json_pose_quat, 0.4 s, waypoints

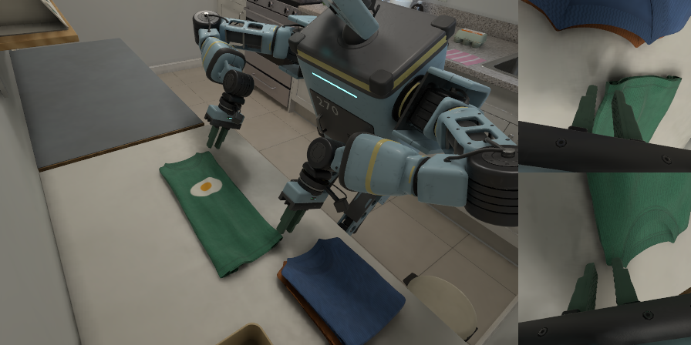R 440 -202 41, 42 -1 -91, 91 -3 42, 20. L 454 191 40, 43 0 -90, 90 -1 43, 20. Base. Camera 816 536 626, -47 -60 -65, -82 57 6
{"right": {"position": [0.440, -0.202, 0.041], "rotation": [0.153, 0.700, 0.681, 0.150], "gripper": 0.020}, "left": {"position": [0.454, 0.191, 0.040], "rotation": [0.155, 0.695, 0.685, 0.157], "gripper": 0.020}, "base": [0.000, 0.000, 0.000]}

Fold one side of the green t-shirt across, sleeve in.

{"right": {"position": [0.429, -0.195, 0.065], "rotation": [0.074, 0.733, 0.672, 0.078]}, "left": {"position": [0.440, 0.185, 0.063], "rotation": [0.081, 0.730, 0.674, 0.084]}}
